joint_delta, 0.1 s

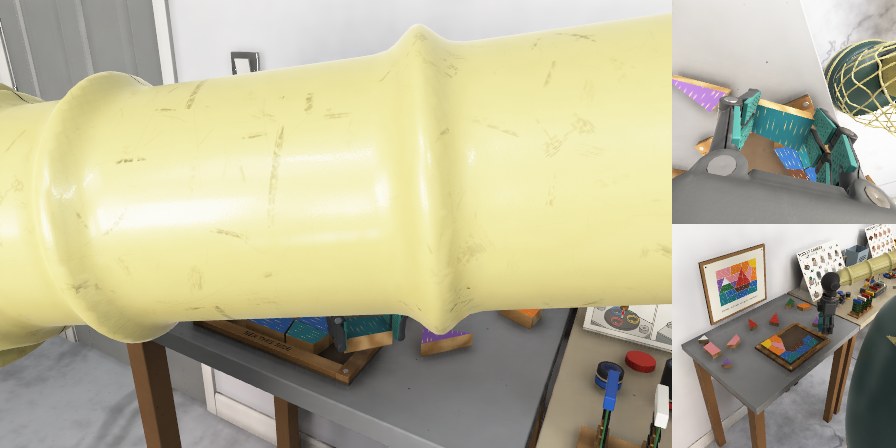R joints 124 74 45 132 -91 -75 9, 520 -351 71, -1 1 -100, -72 70 1, 69. Torso joints 654. Base. Camera 0 -597 455, 81 45 -38, 48 -87 -1

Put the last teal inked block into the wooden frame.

R501478499497509511291494 T497 B500500500
